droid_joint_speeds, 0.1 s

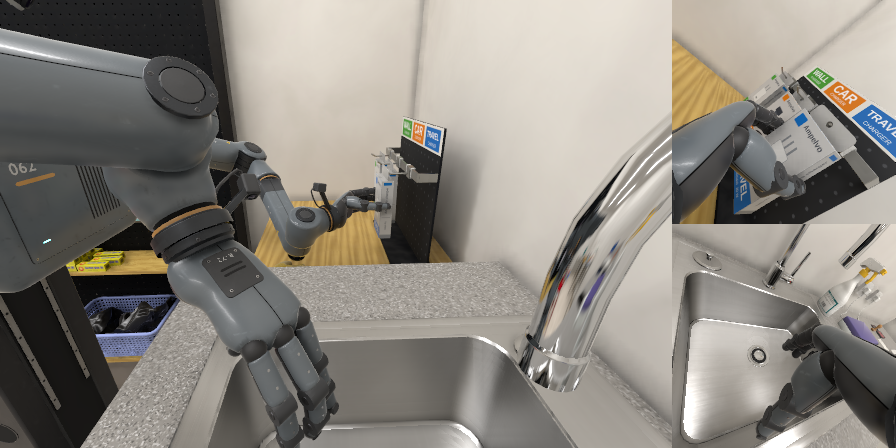R joints 110 89 -105 117 -108 75 -93, 521 -262 192, 0 0 -100, 82 -57 0, 96, tips 17 -13 122, 29 106 123, 6 107 125, -18 107 121. L joints 54 55 -81 99 -18 -100 -155, 671 264 187, 100 9 2, 9 -100 1, 72, tips 17 -5 124, 28 -94 126, 6 -93 125, -17 -93 121. Torso joints 596. Base. Camera 593 -466 440, -5 92 -40, 100 5 0

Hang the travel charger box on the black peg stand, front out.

[0.00, 0.00, 0.00, 0.00, 0.00, 0.00, 0.00, 0.00, 0.000, 0.000, 0.000, 0.000, 0.000, 0.000, 0.000, 0.000, 0.000, 0.000, 0.000, 0.000, 0.02, -0.07, -0.02, -0.17, 0.00, 0.09, 0.04, 0.41, 0.000, 0.000, 0.000, 0.000, 0.000, 0.000, 0.000, 0.000, 0.000, 0.000, 0.000, 0.000, 0.000, 0.000, 0.000, 0.00]
